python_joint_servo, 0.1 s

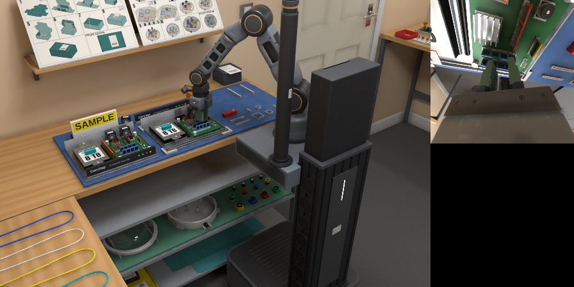R joints -34 24 118 0 38 11, 387 223 942, 0 1 -100, 39 -92 -1, 23. Torso joints 536. Base. Camera -1029 1065 1810, 72 -46 -52, -55 -83 -2
arm.servo_j([-0.596, 0.412, 2.064, 0.008, 0.662, 0.185])
arm.gripper.move(0.023)
torso.move(0.536)
base.move(0.000, 0.000, 0.000)

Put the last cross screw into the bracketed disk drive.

arm.servo_j([-0.498, 0.383, 2.116, -0.005, 0.640, -0.086])
